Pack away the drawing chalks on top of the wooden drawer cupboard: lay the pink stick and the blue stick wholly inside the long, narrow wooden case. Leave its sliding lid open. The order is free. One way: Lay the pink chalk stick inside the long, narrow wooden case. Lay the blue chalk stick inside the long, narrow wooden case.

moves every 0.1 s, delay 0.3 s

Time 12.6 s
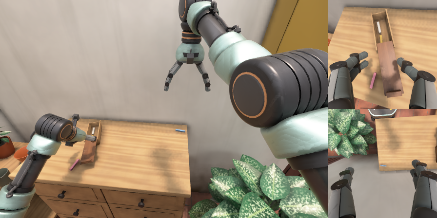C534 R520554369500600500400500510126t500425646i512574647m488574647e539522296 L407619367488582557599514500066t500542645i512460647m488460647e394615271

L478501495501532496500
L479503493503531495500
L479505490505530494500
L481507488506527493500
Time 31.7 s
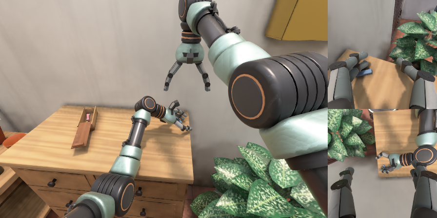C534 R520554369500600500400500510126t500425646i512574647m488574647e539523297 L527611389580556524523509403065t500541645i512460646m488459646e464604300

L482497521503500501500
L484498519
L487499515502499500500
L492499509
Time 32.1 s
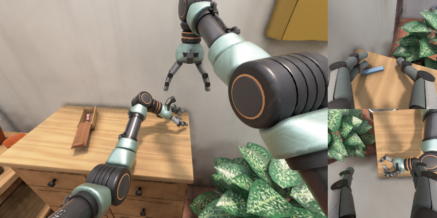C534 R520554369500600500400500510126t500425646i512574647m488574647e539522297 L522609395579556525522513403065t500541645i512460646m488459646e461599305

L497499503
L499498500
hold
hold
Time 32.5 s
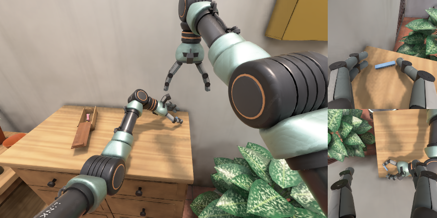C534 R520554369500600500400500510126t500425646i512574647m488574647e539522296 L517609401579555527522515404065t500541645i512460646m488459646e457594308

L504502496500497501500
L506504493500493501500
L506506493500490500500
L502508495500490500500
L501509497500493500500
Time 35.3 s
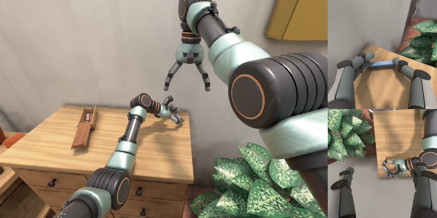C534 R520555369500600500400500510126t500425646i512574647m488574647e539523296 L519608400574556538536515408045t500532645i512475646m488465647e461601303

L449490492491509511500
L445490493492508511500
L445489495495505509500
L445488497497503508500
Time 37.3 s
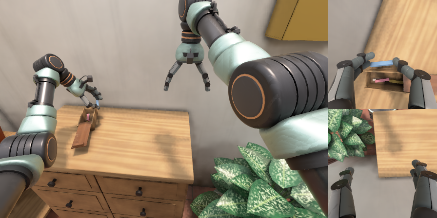C534 R520554369500600500400500510126t500425646i512574647m488574647e539522297 L416590401540585533520527406045t500532645i512475646m488465647e413575312

L468509491499501504500
L478507493
L491503496
L497500497500500501500
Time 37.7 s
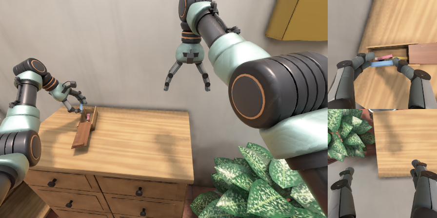C534 R520554369500600500400500510126t500425646i512574647m488574647e539522297 L396595398534588533517529406045t500532645i512475646m488465647e405571309

hold
hold
L502498498
hold
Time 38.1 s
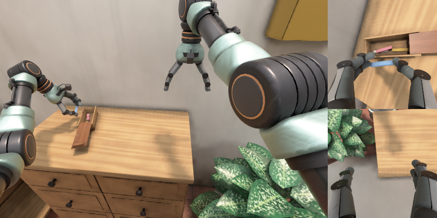C534 R520554369500600500400500510126t500425646i512574647m488574647e539522297 L392597397533589532516528405045t500532645i512475646m488465647e403569309

L506499500499499499500
L512501504497497497500
L518504507496494496500
L522510509495493496500
L519515507496494497500
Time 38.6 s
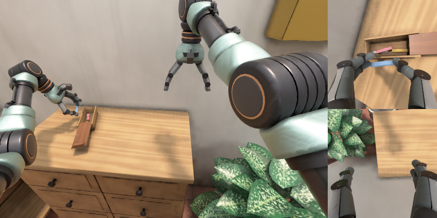C534 R520554369500600500400500510126t500425646i512574647m488574647e540522297 L393597397534589531517527405045t500532645i512475646m488465647e404569309

L513517504498497498500
L505517500
L502513499
L501508498
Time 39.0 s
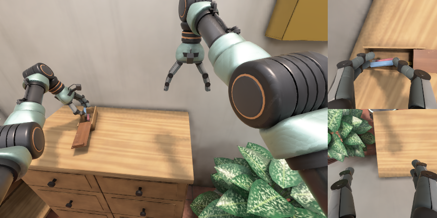C534 R520554369500600500400500510126t500425646i512574647m488574647e539522296 L400602401536589529526520406045t500532645i512475646m488465647e408566311

hold
hold
hold
hold
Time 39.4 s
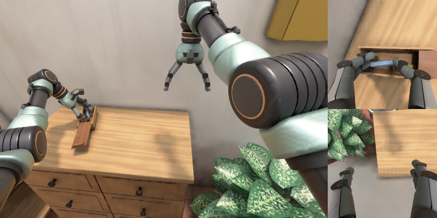C534 R520554369500600500400500510126t500425646i512574647m488574647e539522296 L401607402536589529526520406045t500532645i512475646m488465647e409569311

hold
hold
L502498497
hold
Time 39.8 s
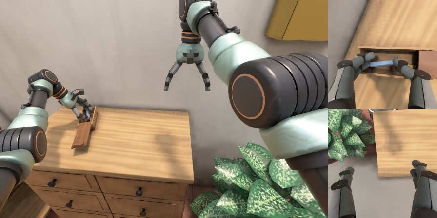C534 R520554369500600500400500510126t500425646i512574647m488574647e539522297 L401607402536589529526520406045t500532645i512475646m488465647e408569311

hold
hold
Lt500494499m500509498
Lt500498500m500503500
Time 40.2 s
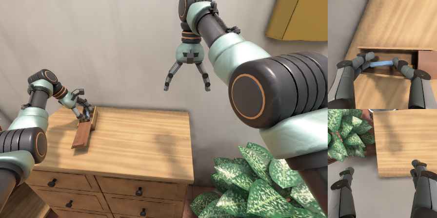C534 R520554369500600500400500510126t500425646i512574647m488574647e539522297 L401607401536589529526520406045t500532645i512475646m488465647e408570311

Lt500501500i500499500m500499500
Lt500502500i500498500m500498500
Lt500503500i500496500m500497500
Lt500504500i500495500m500496500
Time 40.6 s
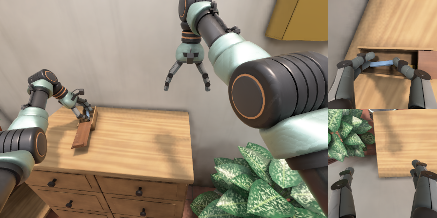C534 R520554369500600500400500510126t500425646i512574647m488574647e539522297 L401607401536589529526520406046t500533646i512475646m488464647e408570311

Lt500507500i500487501m500494500
Lt500506500m500498500
hold
Li500496500m500501499
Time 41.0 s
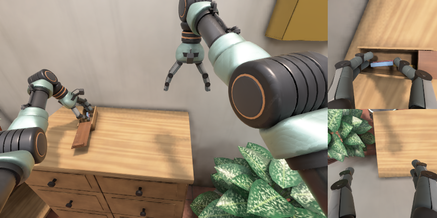C534 R520554369500600500400500510126t500425646i512574647m488574647e539522297 L401607401536589529526520406054t500536646i512471646m488460647e408570311

hold
hold
L502489498
L502478497
L502464496
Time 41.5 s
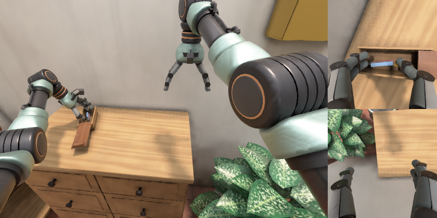C534 R520554369500600500400500510126t500425646i512574647m488574647e539522297 L401607401536589529526520406064t500541646i512460647m488459646e408570311

L502458493
L503458491
L504465489
L504473489
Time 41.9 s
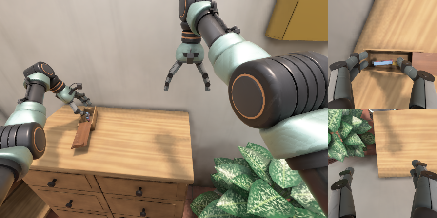C534 R520554369500600500400500510126t500425646i512574647m488574647e539522296 L401597401536589529526520406064t500541646i512460647m488459646e408566312

L503482490
L502491493
L501496496
hold
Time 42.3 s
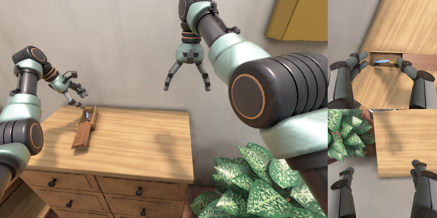C534 R520554369500600500400500510126t500425646i512574647m488574647e539522297 L402584397536589529526520406064t500541646i512460647m488459646e408563312

hold
hold
hold
hold
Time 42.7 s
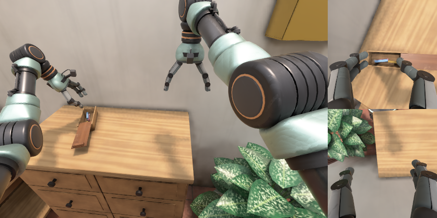C534 R520554369500600500400500510126t500425646i512574647m488574647e539522297 L402583396536589529526520406064t500541646i512460647m488459646e408564312

hold
hold
hold
hold
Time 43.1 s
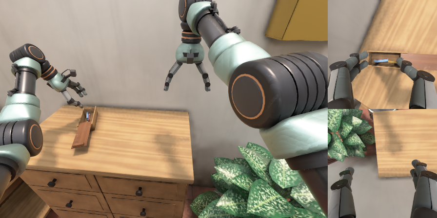C534 R520554369500600500400500510126t500425646i512574647m488574647e539522297 L402583396536589529526520406064t500541646i512460647m488459646e408564312

hold
hold
hold
hold
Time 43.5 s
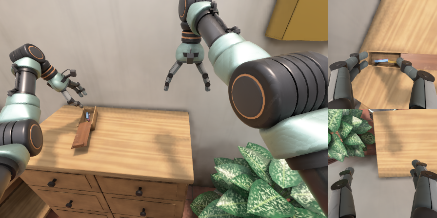C534 R520554369500600500400500510126t500425646i512574647m488574647e539522297 L402583396536589529526520406064t500541646i512460647m488459646e408564312

done
